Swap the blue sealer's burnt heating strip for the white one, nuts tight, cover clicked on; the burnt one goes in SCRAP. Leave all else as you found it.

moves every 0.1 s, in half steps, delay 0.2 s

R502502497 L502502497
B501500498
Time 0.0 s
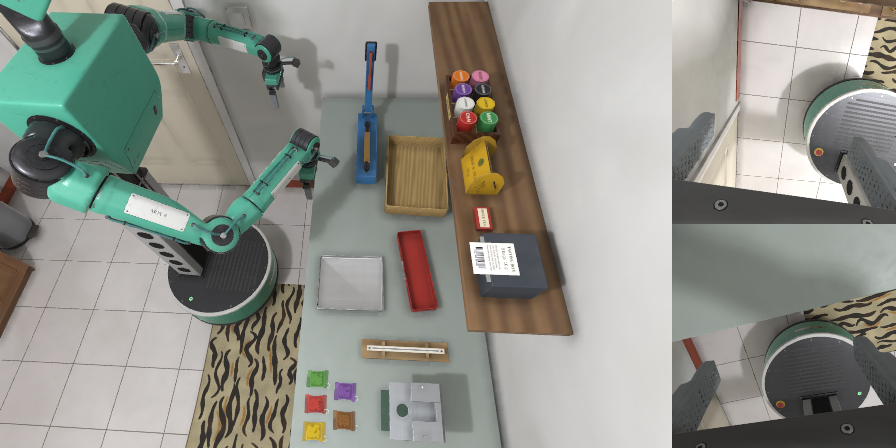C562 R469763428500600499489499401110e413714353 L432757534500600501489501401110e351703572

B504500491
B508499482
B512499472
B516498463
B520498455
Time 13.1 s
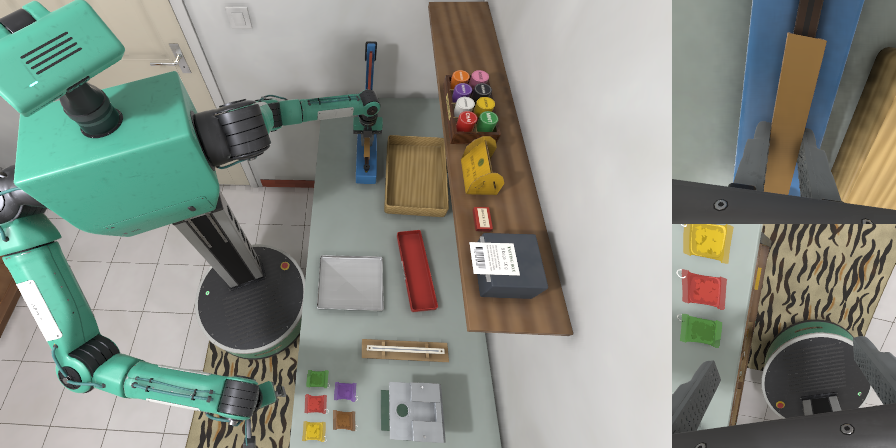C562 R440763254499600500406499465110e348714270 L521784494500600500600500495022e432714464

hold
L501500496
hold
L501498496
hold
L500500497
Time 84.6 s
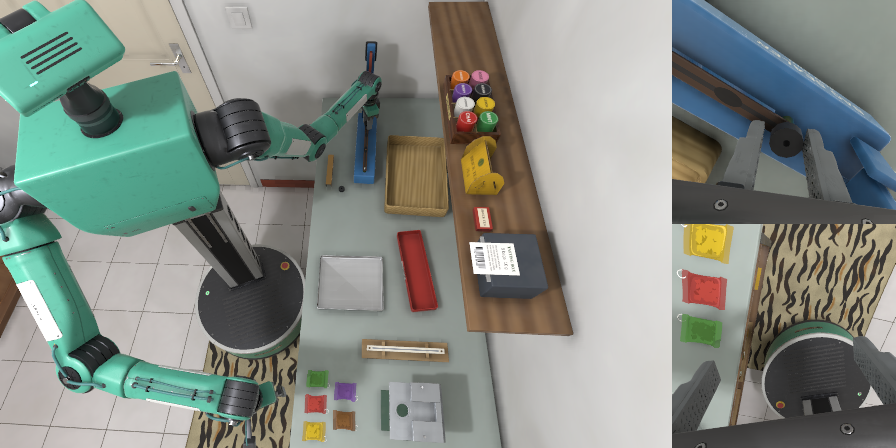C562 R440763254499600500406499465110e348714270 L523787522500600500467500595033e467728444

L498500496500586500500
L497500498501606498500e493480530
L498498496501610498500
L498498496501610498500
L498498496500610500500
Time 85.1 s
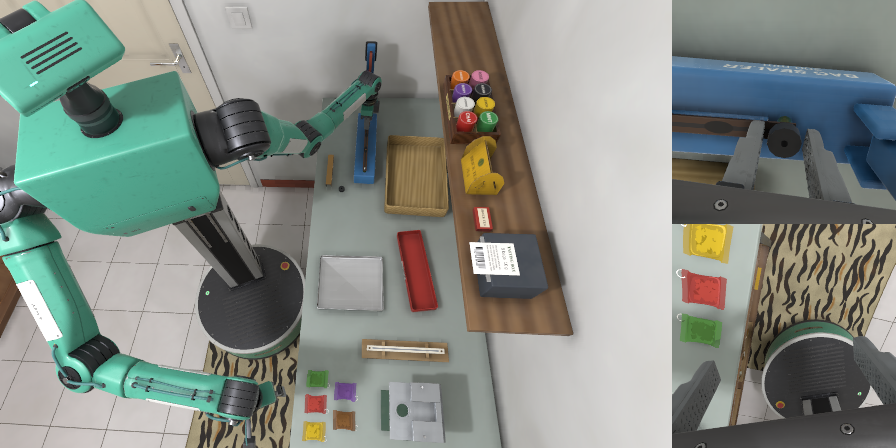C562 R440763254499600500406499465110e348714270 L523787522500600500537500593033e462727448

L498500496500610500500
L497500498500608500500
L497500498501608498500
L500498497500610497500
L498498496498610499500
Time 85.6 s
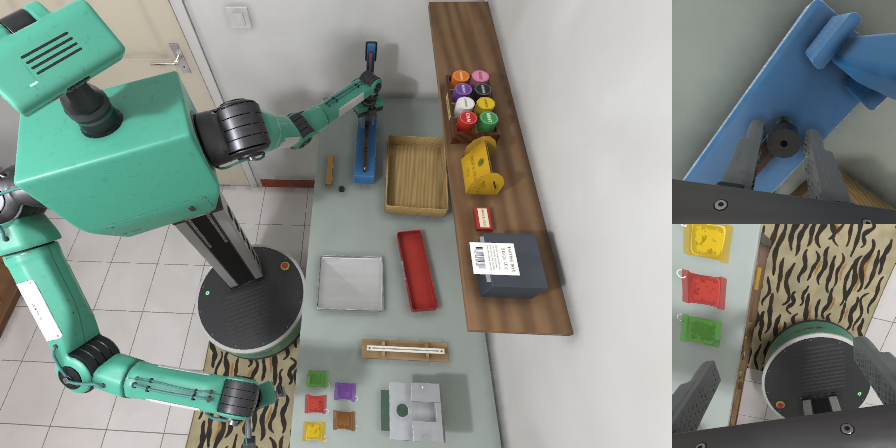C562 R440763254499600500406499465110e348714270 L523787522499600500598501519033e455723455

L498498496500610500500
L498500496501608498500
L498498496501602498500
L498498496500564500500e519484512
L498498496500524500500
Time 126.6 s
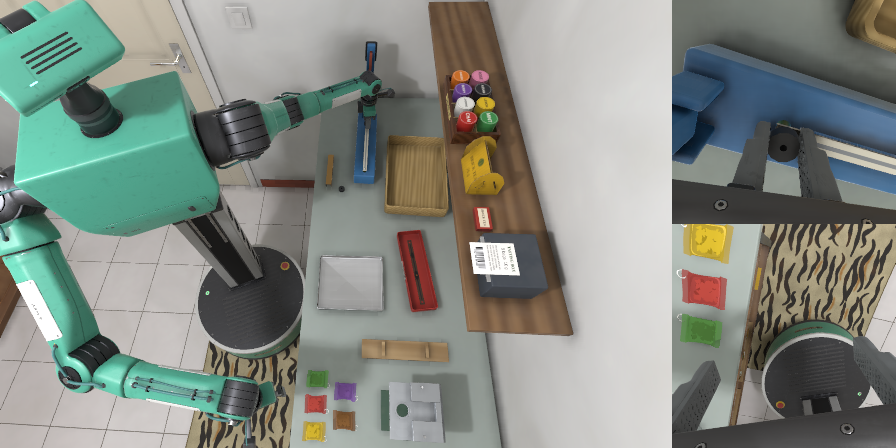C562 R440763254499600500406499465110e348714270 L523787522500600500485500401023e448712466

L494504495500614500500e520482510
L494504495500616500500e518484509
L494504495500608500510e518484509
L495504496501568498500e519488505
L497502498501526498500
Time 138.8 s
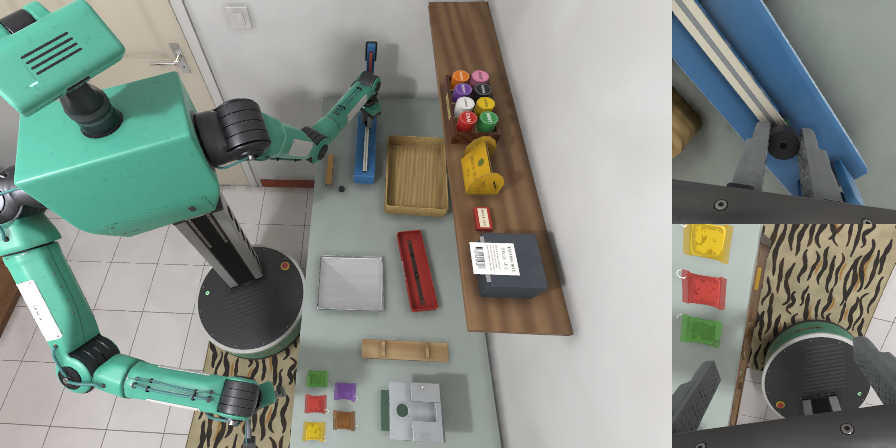C562 R440763254499600500406499465110e348714270 L522787522500600500435500576024e468729443

L498500496501606498500
L498500496500610500500
L498500496500610500500
L498500496500612500500
L496500495500612500500
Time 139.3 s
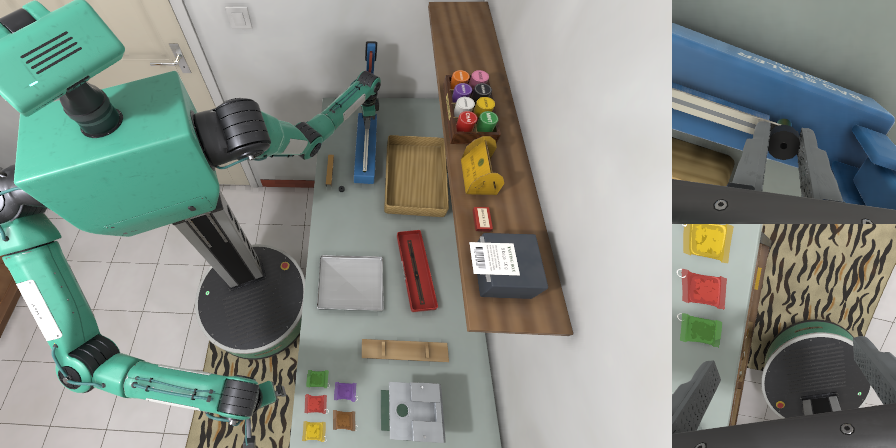C562 R440763254499600500406499465110e348714270 L522787522500600500510500600023e461727448

L498500493501610498500
L498500493501610498500
L498500493500612500500
L496500492500610500500
L496500492500610500500
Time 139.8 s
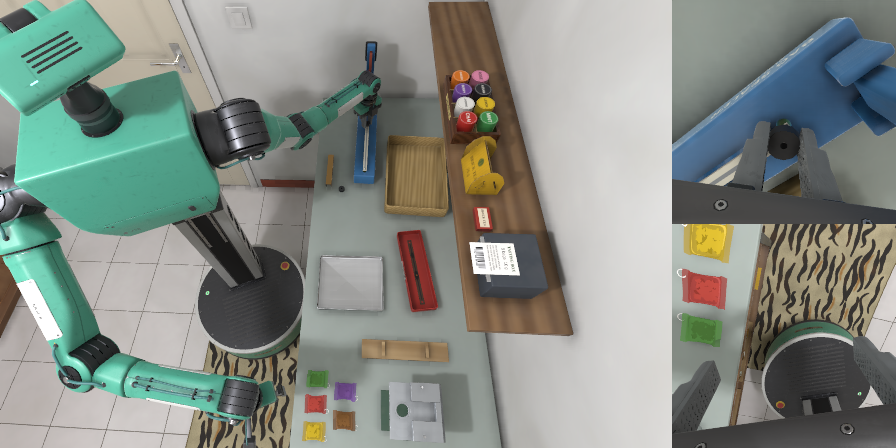C562 R440763254499600500406499465110e348714270 L522787522500600500590500544023e455723455

L496500492500610500500
L494500491500610500500e510476520
L494500491500610500500e511478518
L494500491500610500500
L494500491500610500500
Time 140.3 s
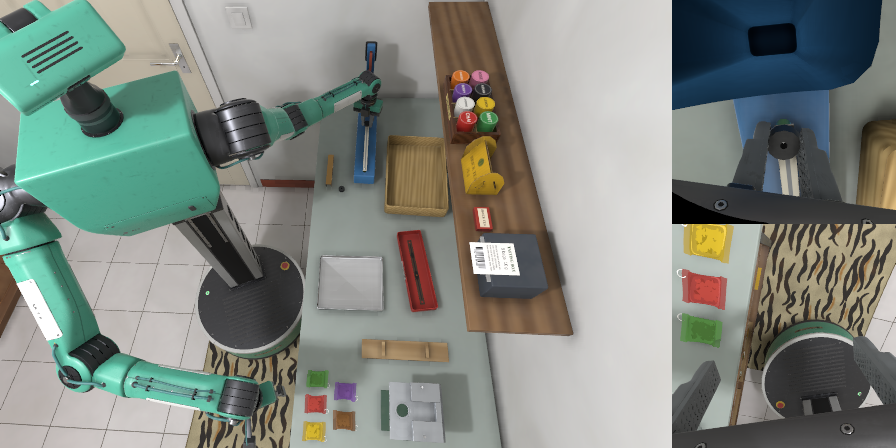C562 R440762254499600500406499465110e348714270 L523787522500600500585500448023e451718460

L493500492500610500500
L493500492499610502500
L493500492500610500500
L493500492502610501500
L493500492502610501500
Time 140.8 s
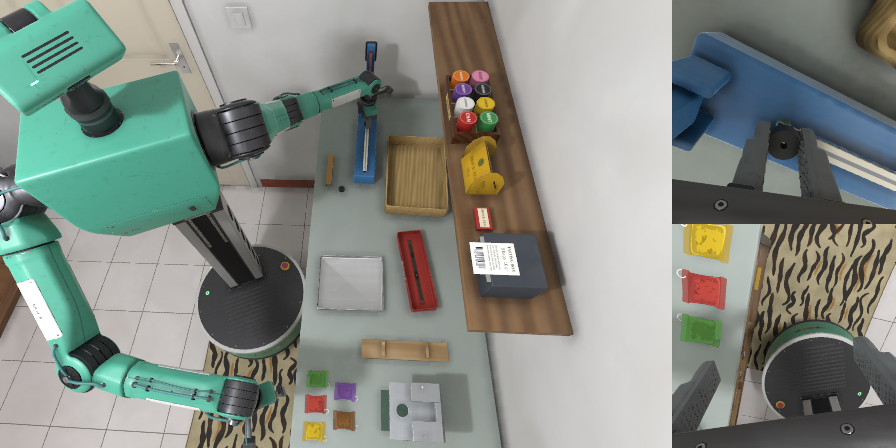C562 R440763254499600500406499465110e348714270 L523787522500600500501500400023e448712466

L492500494502610501500e520482510
L492500494500610500500
L492500494500610500500
L494500495501602498510
L494500495501566498500
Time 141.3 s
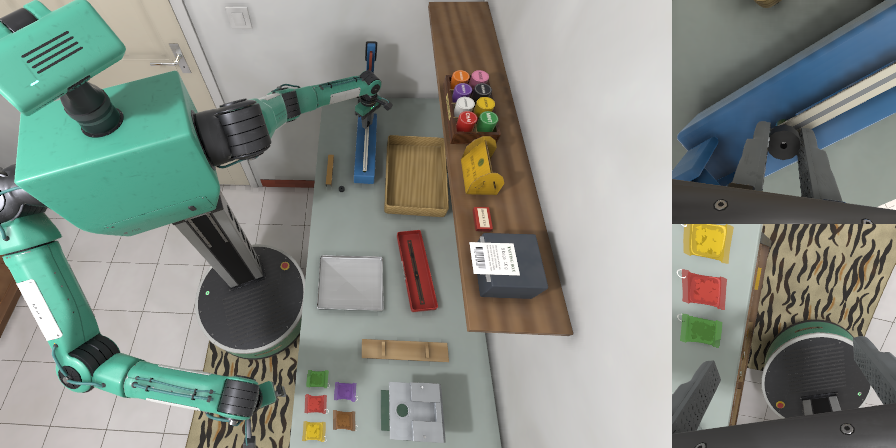C562 R440763254499600500406499465110e348714270 L523787522500600500416500446023e447707469

hold
L499500494500504500500
L501500496500492500500
L501500496500454500500
L498498496500414500500
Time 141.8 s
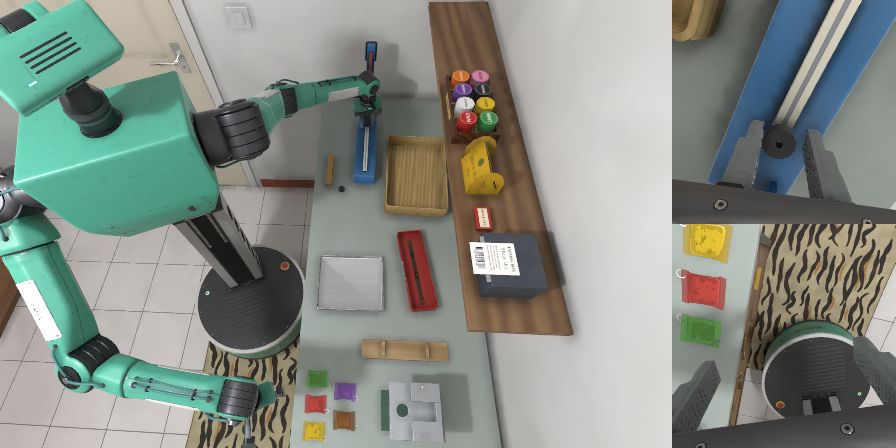C562 R440763254499600500406499465110e348714270 L522787522500600500402500482033e446706470

L498498496499394502500
L497498498499390502500e533520483
L498500496502388501500
L498502496502390501500
L500500497500390500500
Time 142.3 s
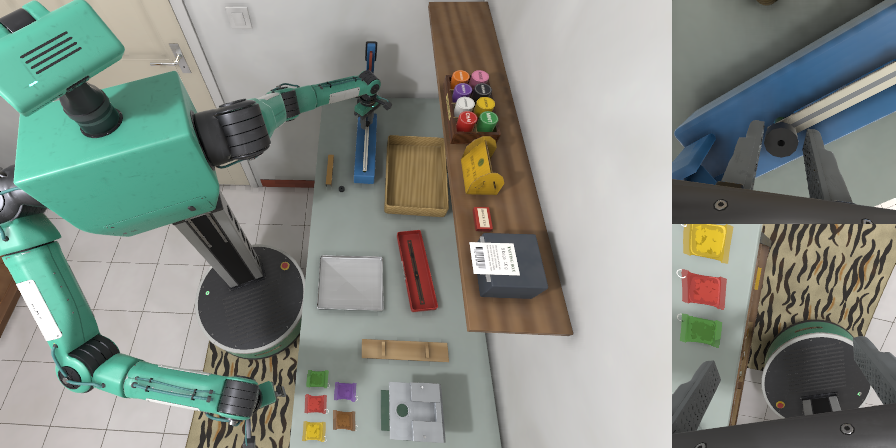C562 R440763254499600500406499465110e348714270 L522787522500600499446500416033e447711467

L500498497499388502500
L498500496499390502500
L498498496500390500500
L498500496500390500500
L498498496500390500500e537516481
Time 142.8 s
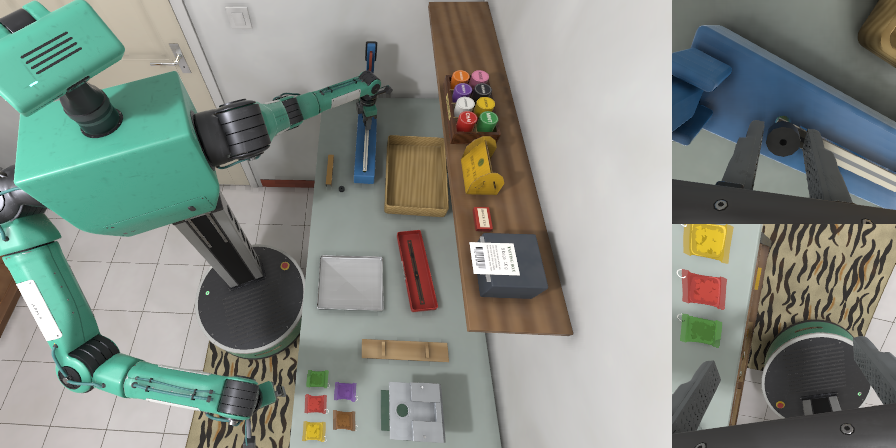C562 R440763254499600500406499465110e348714270 L522787522500600500551500414033e449716463

L498500496499390502500
L500500497499390502500
L500498497502388501500
L499498494502390501500
L498498496500390500500
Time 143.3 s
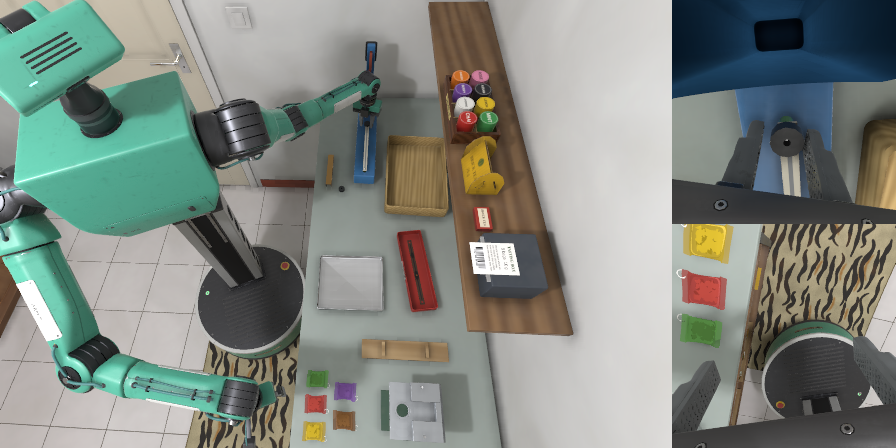C562 R440763254499600500406499465110e348714270 L522787522500600499599500487033e453721457

L500500497500390500500
L498500496500388500500
L498500496500390500500
L500500497500388500500
L500498497500390503500
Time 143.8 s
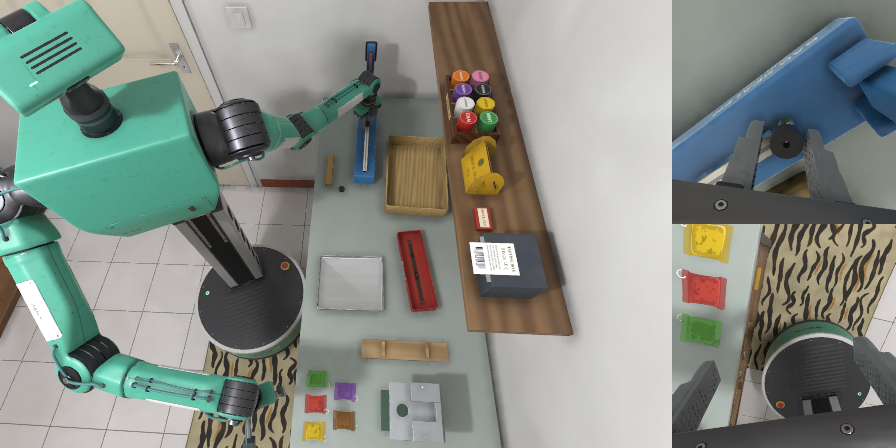C562 R440763254499600500406499465110e348714270 L522787522501600500563500578033e458726451

L497498498500390503500
L498500496500390500500
L500500497500390500500
L497498498500396500500
L498498496502436501500
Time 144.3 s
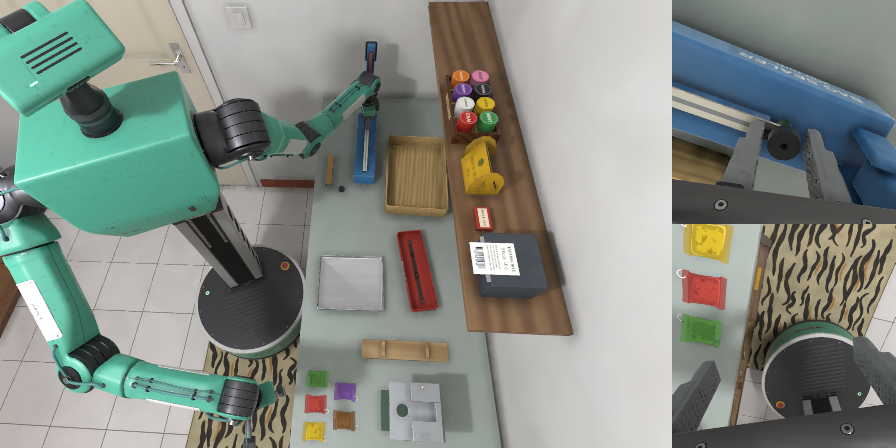C562 R440763254499600500406499465110e348714270 L522787522501600500468500595033e465728445

L498500496502476501500
hold
hold
L497498498500500500467
hold
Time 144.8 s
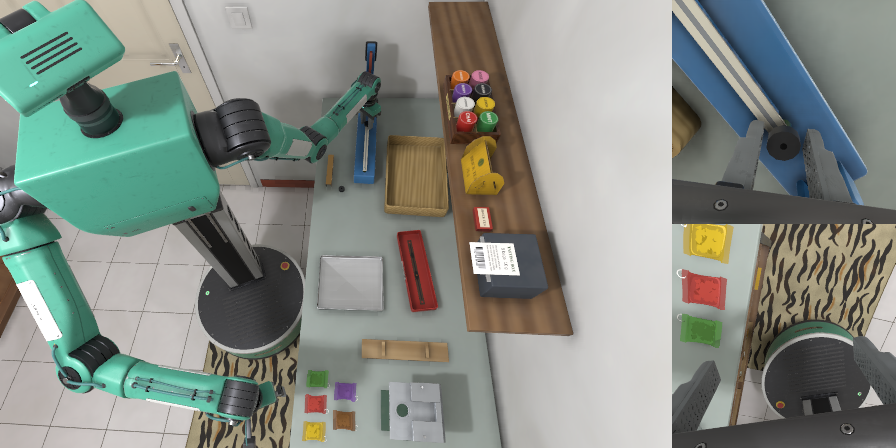C562 R440763254499600500406499465110e348714270 L522788522500600500434500575033e468729443

hold
hold
L497498498500508500500
L497498498500546500500
L497498498500586500500
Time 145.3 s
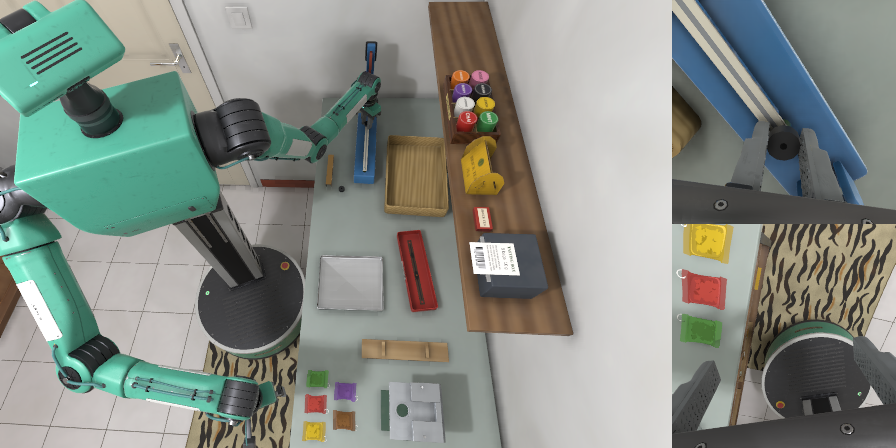C562 R440763254499600500406499465110e348714270 L522787522500600500434500575025e467729443

L498498496501606498500
L498498496501610498500
L498498496501610498500
L498498496501612498500
L499498494501612498500e498476529
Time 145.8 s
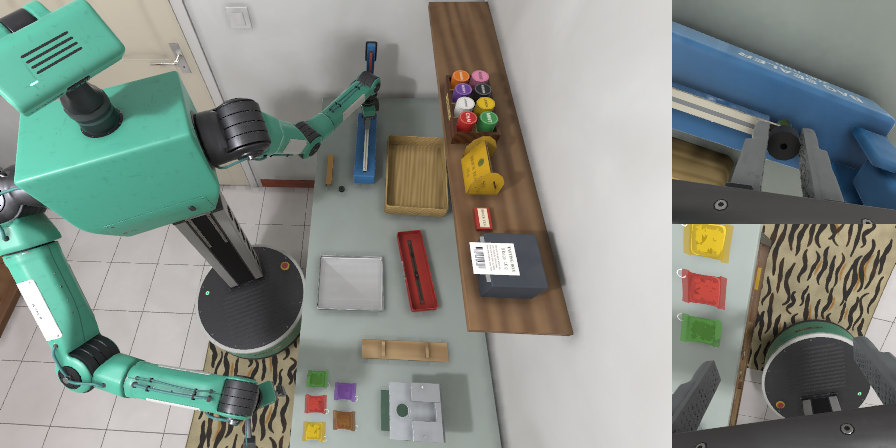C562 R440763254499600500406499465110e348714270 L522787522500600500509500600025e460727449

L498498493501612498500
L498500493501612498500
L498500493501612498500
L496500492501612498500
L496500492500610500500
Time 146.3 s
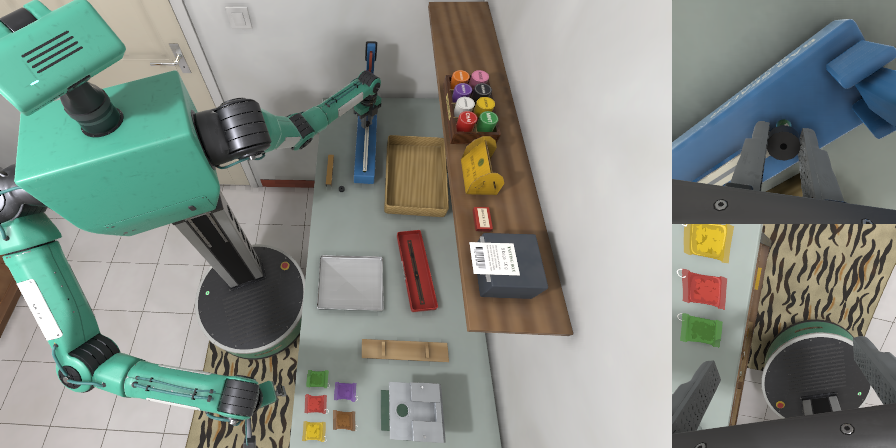C562 R440763254499600500406499465110e348714270 L522788522500600500589500545025e455723455

L494500491500612500500
L494500491500612500500
L494500491500612500500
L494500491500612500500
L493500490500612500500
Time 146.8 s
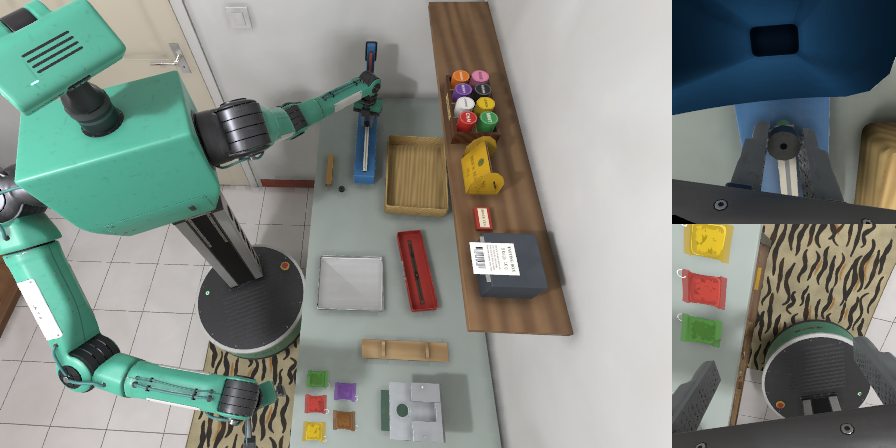C562 R440763254499600500406499465110e348714270 L523787522500600500586500449025e450717461

L492500491499612502500e515478517
L492500491499612502500e519478515
L492500491499610502500
L492500491500610500500
L492500494500612500500
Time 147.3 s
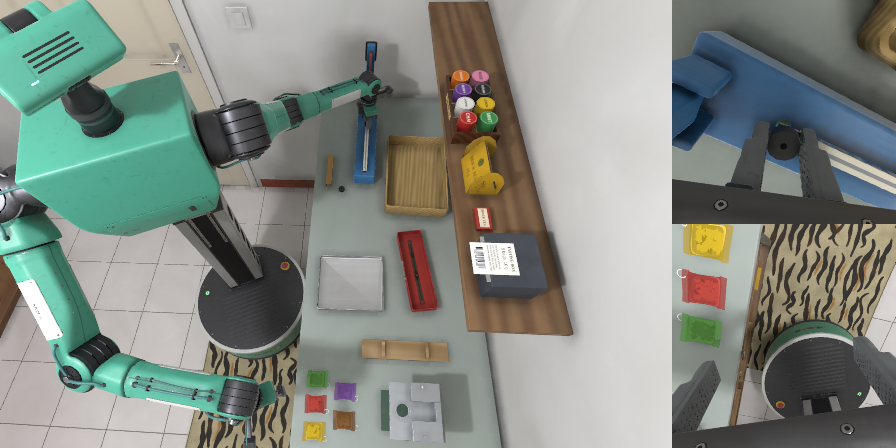C562 R440763254499600500406499465110e348714270 L523787522500600500503500400025e448712465

L492500494502612501500
L492500494502610501500
L492500494502610501500
L494500495500604500510
L494500495500568500508
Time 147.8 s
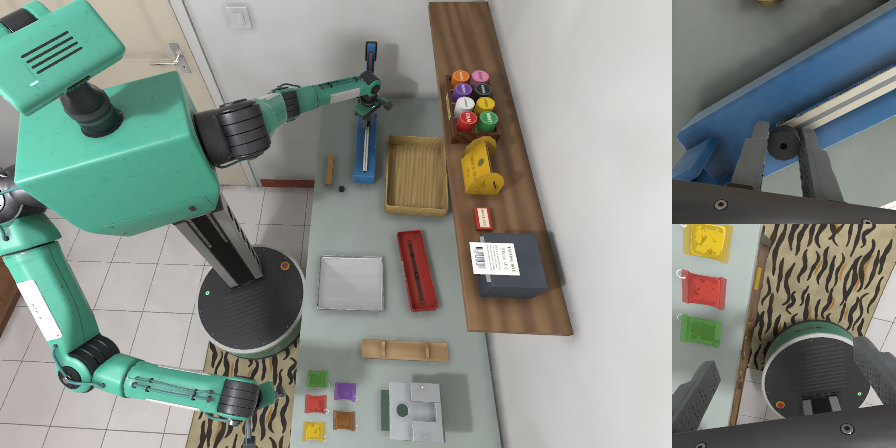C562 R440763254499600500406499465110e348714270 L523787522500600500417500444025e447707469

hold
hold
L500500497501494498500
L500500497500456500500e526512489
L498498496500414500500
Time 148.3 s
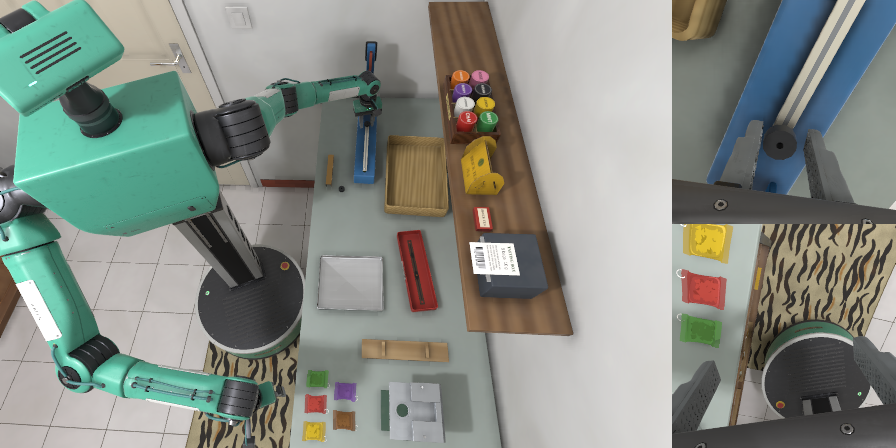C562 R440763254499600500406499465110e348714270 L522788522500600500402500480033e446705470

L498500493499392502500
L498500496500392503500
L498500496500390503500
L498500496502388501500
L498498496500390500500e530518480
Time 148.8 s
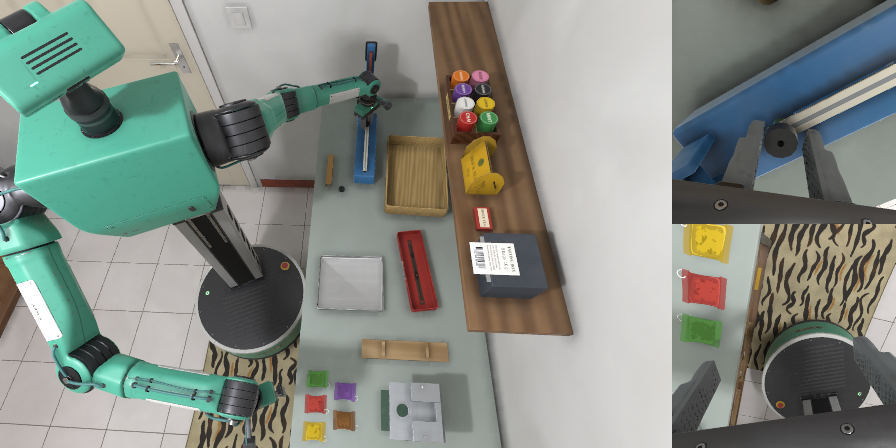C562 R440763254499600500406499465110e348714270 L522788522499600500446499416033e447710467

L498500496500388500500
L498500496500390500500
L498500496500390500500
L500498497500390500500
L500498497499390502500
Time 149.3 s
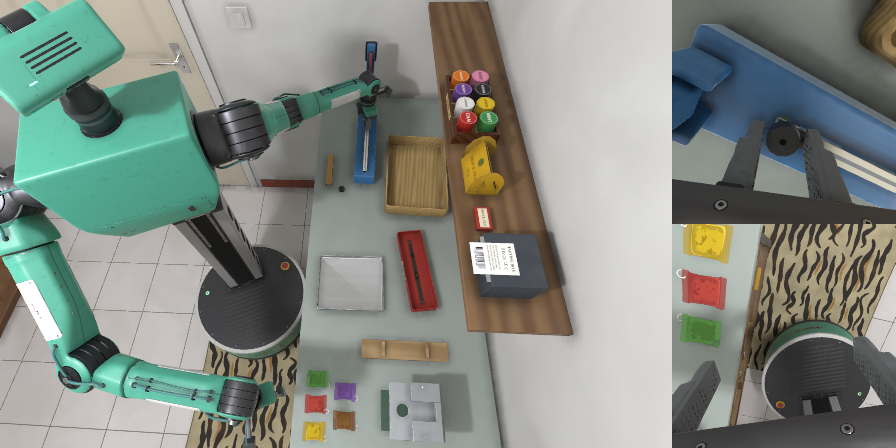C562 R440763254499600500406499465110e348714270 L522788522500600500543500410033e449716462

L498500496499388502500
L498500496502390501500
L498498496502390501500e539512479
L500498497500390500500
L500500497500390500500
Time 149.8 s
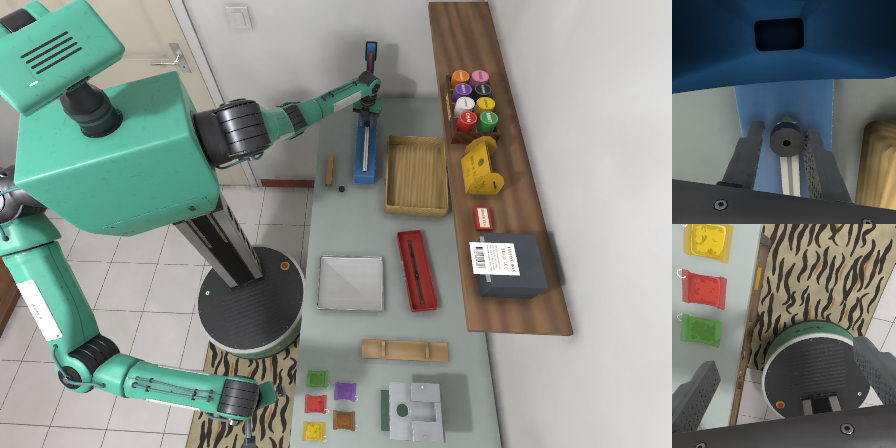C562 R440763254499600500406499465110e348714270 L522788522500600500599500488033e453721457

L498500496500390500500
L498500496500388500500
L498498496500390500500
L500498497500390500500
L500498497502390501500
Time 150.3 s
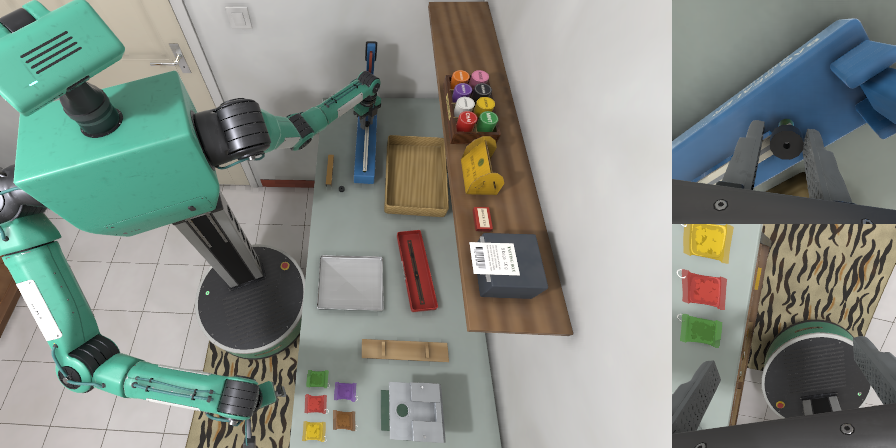C562 R440763254499600500406499465110e348714270 L522788522500600500563500578033e458725451

L498500496500390503500
L498500496499390502500
L500500497500390500500
L497500498502398501500
L498498496500436500500
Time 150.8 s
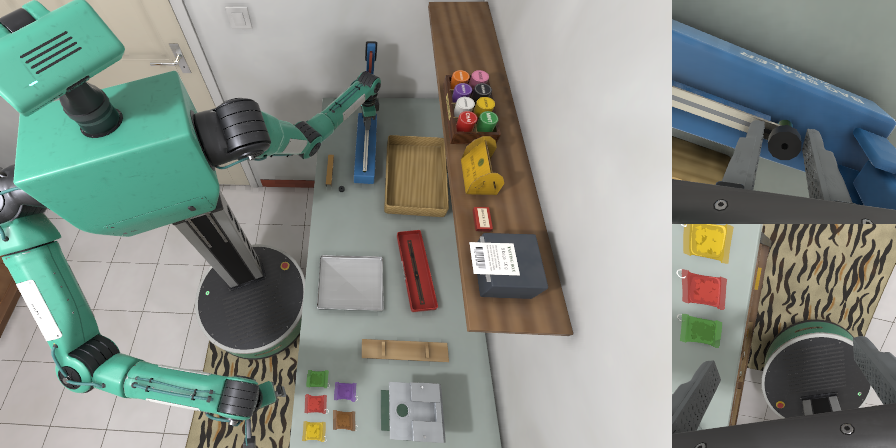C562 R440763254499600500406499465110e348714270 L522788522500600500468501595033e465728445

L498498496500476500500
hold
hold
L497498498500500500467
hold
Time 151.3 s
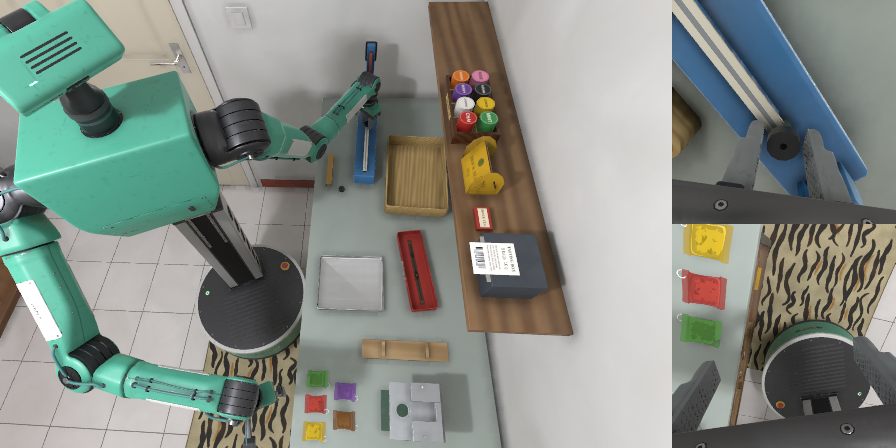C562 R440763254499600500406499465110e348714270 L522788522500600500434500575033e468728443

hold
hold
L498500499503508500500
L498500499503544500500
L498500499501584498500
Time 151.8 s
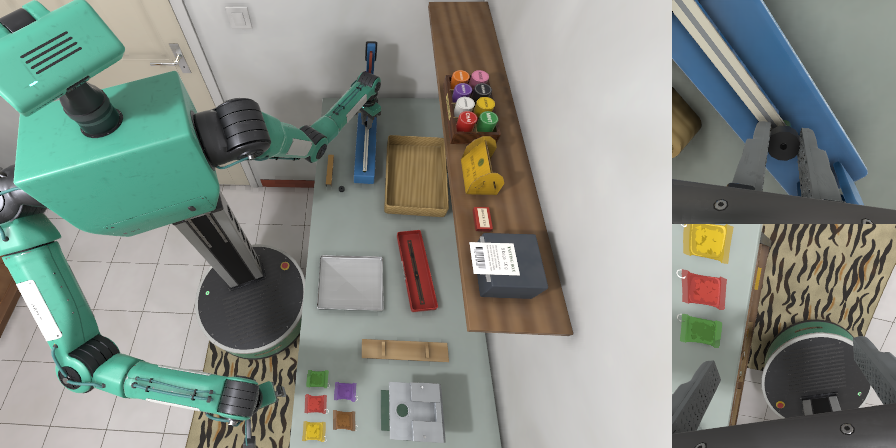C562 R440763254499600500406499465110e348714270 L522788522500600500434500575023e467728443

L500500497501604498500
L498500496501608498500
L498500496501608498500
L499500494501610498500
L499500494501610498500
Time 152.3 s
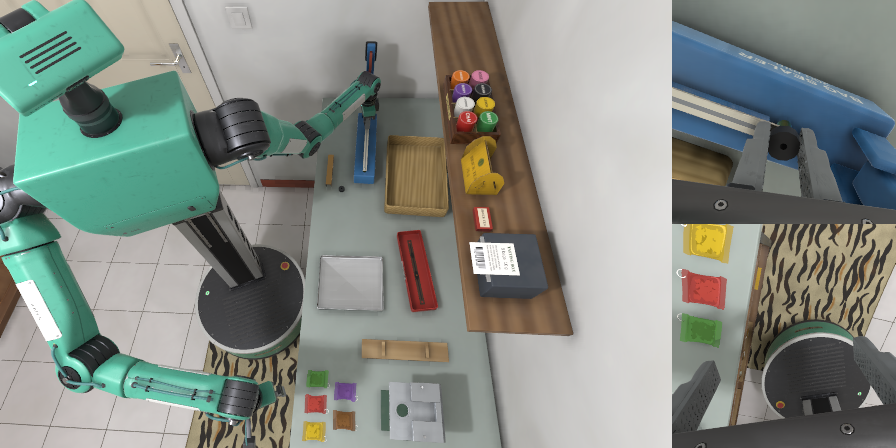C562 R440763254499600500406499465110e348714270 L522788522500600500507500600023e461726449

L498500493501608498500
L498500493501608498500
L499500492500610500500
L497500490500610500500e505478524
L497500490500608500500
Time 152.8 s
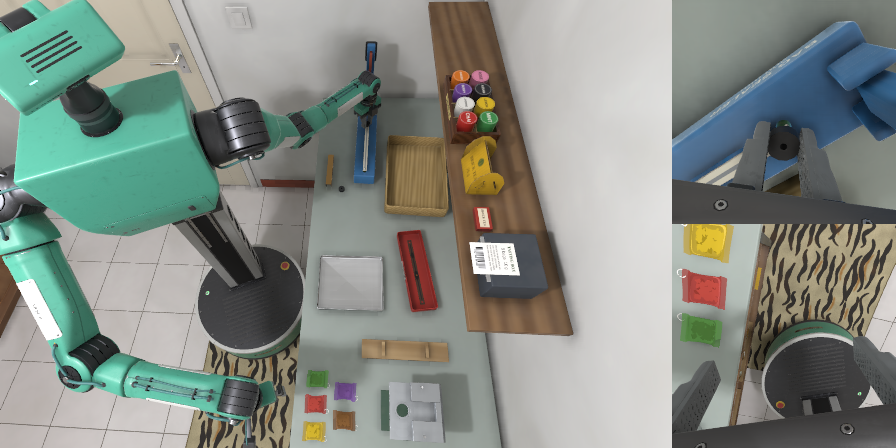C562 R440763254499600500406499465110e348714270 L522788522500600500588500548023e455722455

L496500489500608500500
L496500489498608499500
L494500491498608499500
L493500490498608499500
L493500490500608500500
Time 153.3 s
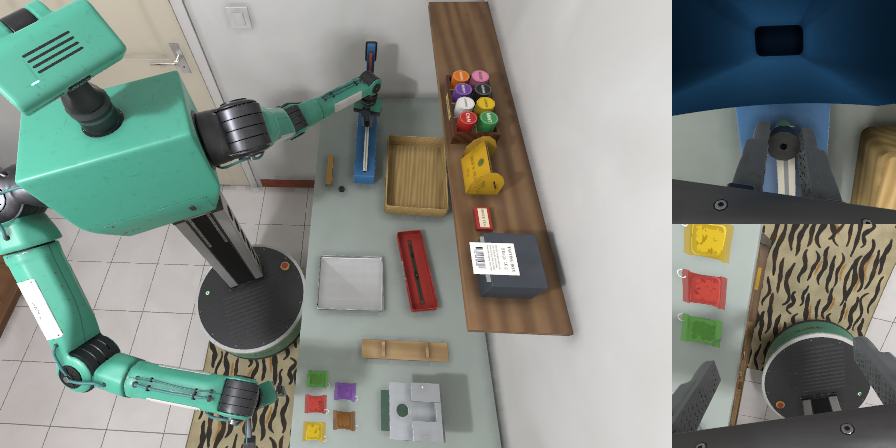C562 R440762254499600500406499465110e348714270 L523788523500600500588500453023e451718461

L493500490500608500500
L492500491500610500500
L492500491499608502500e520480513
L492500491499608502500
L490500493500608500500
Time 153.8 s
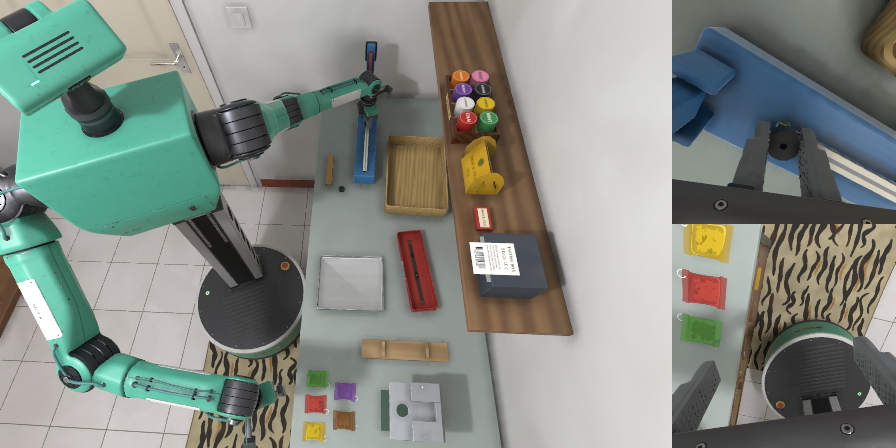C562 R440763254499600500406499465110e348714270 L523788522501600500508500400023e448713465

L490500493500610500500
L492500494502610501500
L492500494502608501500
L492500494502600501510
L492500497500564500500
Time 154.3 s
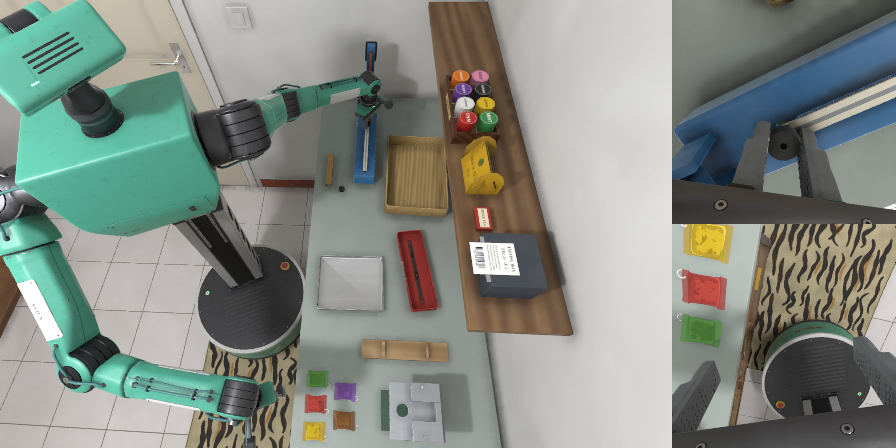C562 R440763254499600500406499465110e348714270 L523788522500600500421500439023e447707469

L497498498501524498500
hold
L498500496502494501500
L498500496500462500500
L498500496500428500500
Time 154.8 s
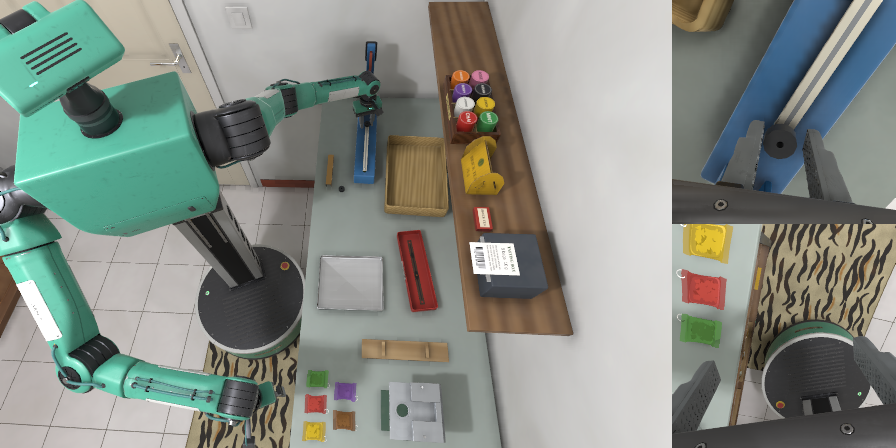C562 R440763254499600500406499465110e348714270 L522788522500600500404500472033e446706470

L498500496500412500500e531518483
L500500497500408500500
L498500496499408502500
L498498496500410503500
L498498496502410501500
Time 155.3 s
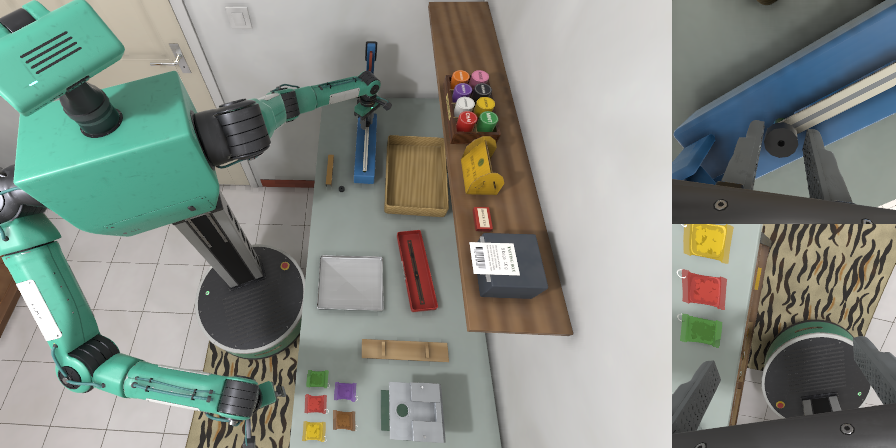C562 R440763254499600500406499465110e348714270 L522788522500600500443500418033e447710467

L498500496500408500500
L498500496500408500500
L501500496500414500500
L500498497500446500500
L497498498500478500500
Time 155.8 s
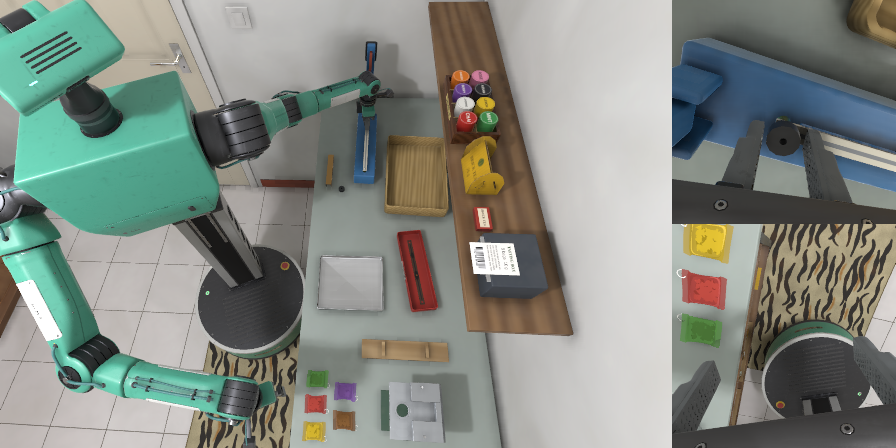C562 R440763254499600500406499465110e348714270 L522788522500600500522500403033e448714464

hold
L498500496500500500467
hold
hold
hold
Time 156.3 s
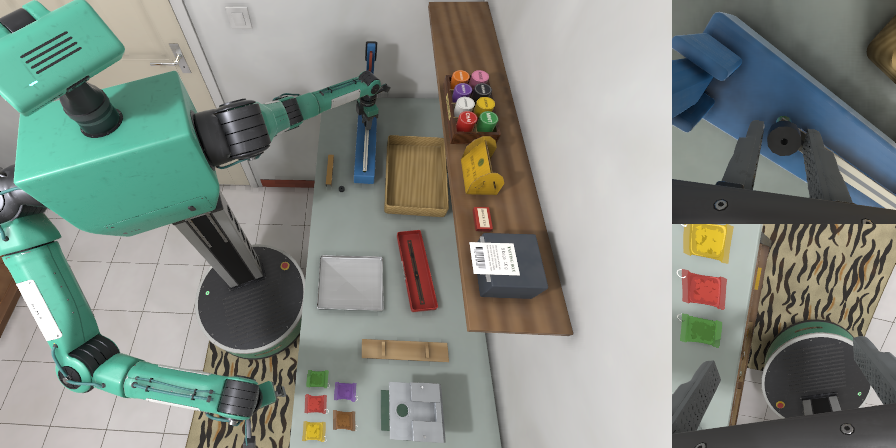C562 R440763254499600500406499465110e348714270 L522788522500600500539500408024e449714464

L499500494500508500500
L499500494500538500500
L499500494501572498500
L499500494501590498500e519484512
L499500494500588500500
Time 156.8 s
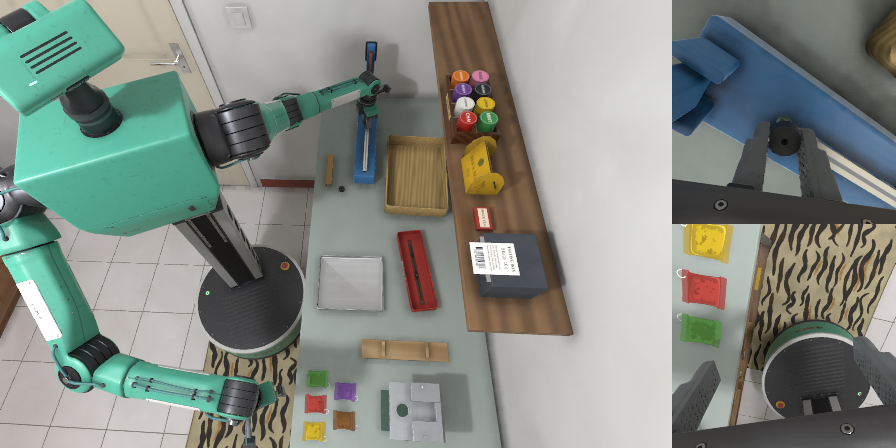C562 R440763254499600500406499465110e348714270 L522788522500600500522500403024e448713465

L499500494500558500500
hold
hold
hold
L499500492500504500517
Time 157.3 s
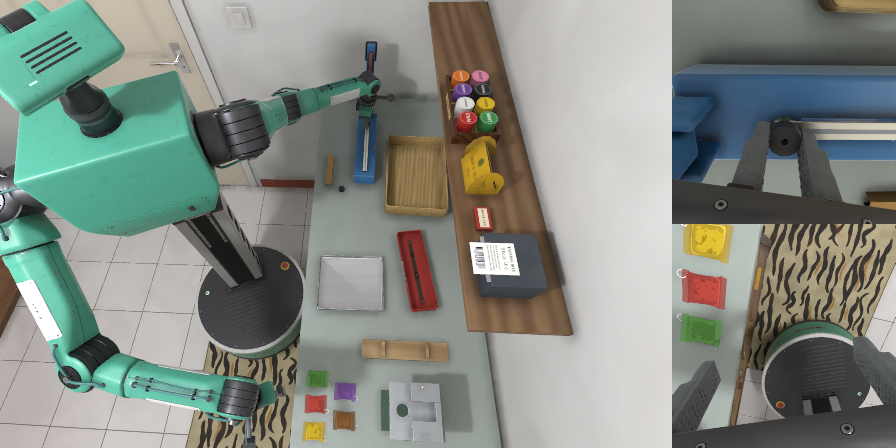C562 R440763254499600500406499465110e348714270 L522788522499600500475500403024e448711466

hold
hold
hold
hold
Le519476515
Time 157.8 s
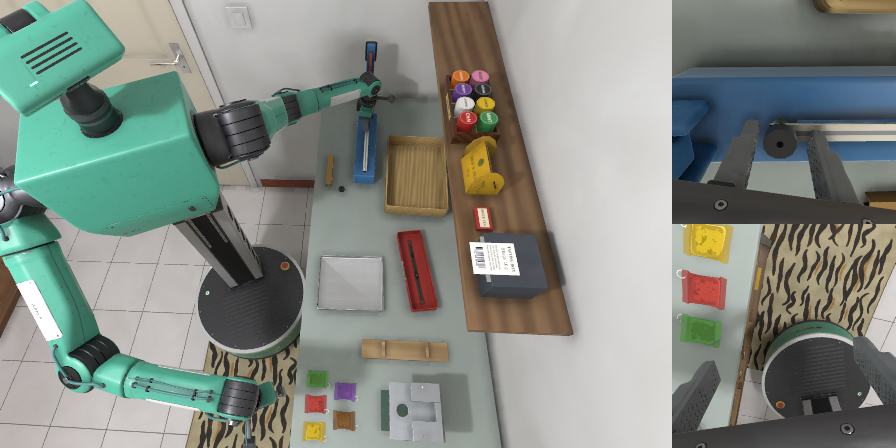C562 R440763254499600500406499465110e348714270 L522788521499600500474500404041e448711466

Le519462525
Le521456526
L498494496e520464520
L496474492e509478514
L491458478498498499500e490490507
